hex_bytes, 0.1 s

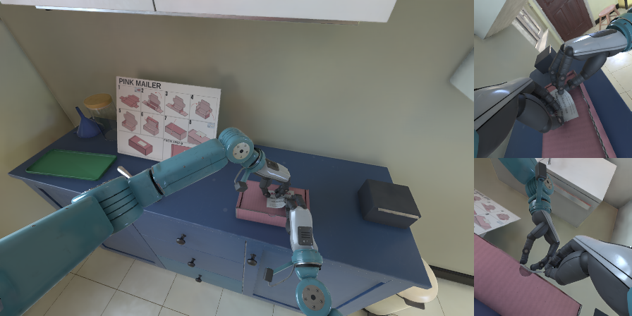R 146 482 314, -2 46 89, 9 -88 46, 0, tips 15 44 123, 21 52 125, 4 53 124. L 109 488 353, 4 100 1, -99 4 -13, 14, tips 15 -31 124, 21 -59 124, 4 -62 125. Base. Head 10 44. Camera 1362, 0 69 72, 100 0 0

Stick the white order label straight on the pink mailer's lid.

800800800800800800FEA7EA7A684880484F83D7FC81F81D800800800800800800D62800800800800800800800800800800800800800800
